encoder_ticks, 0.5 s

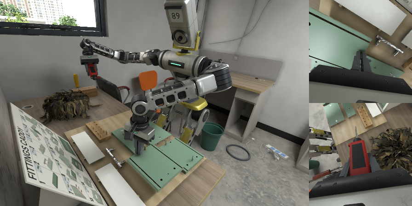R joints 51 75 -27 77 -71 104 -71, 420 -444 246, 13 54 -83, 97 -25 -1, 42. L joints 98 27 -118 70 -73 70 -129, 547 184 88, 0 -1 -100, 21 -98 0, 5. Torso joints 355. Base. Camera 861 543 533, -66 -61 -43, -70 71 6
2626,2903,1741,2924,1243,3231,1242,42,3168,2353,704,2846,1212,2846,575,5,355,0,0,2048

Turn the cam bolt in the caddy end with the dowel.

2625,2905,1742,2924,1245,3230,1241,32,3193,2377,680,2860,1225,2843,781,0,356,0,0,2048
